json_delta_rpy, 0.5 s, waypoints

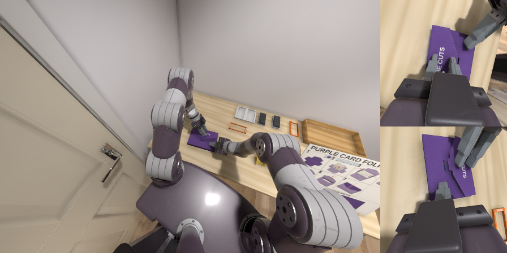R 368 122 819, 9 70 -71, 89 27 37, 0. L 414 205 827, 2 -58 -81, -94 -28 18, 30. Base. Camera -1 40 1582, 44 30 -84, 56 -83 0

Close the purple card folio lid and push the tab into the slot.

{"right": {"position": {"x": -1.1, "y": 0.2, "z": -4.8}, "rotation": {"roll": -0.4, "pitch": 0.0, "yaw": 0.0}}, "left": {"position": {"x": 2.7, "y": 0.8, "z": -1.0}, "rotation": {"roll": 2.5, "pitch": -7.4, "yaw": -0.2}}, "base": {"forward": 0.0, "left": 0.1, "turn_left": 0.0}}
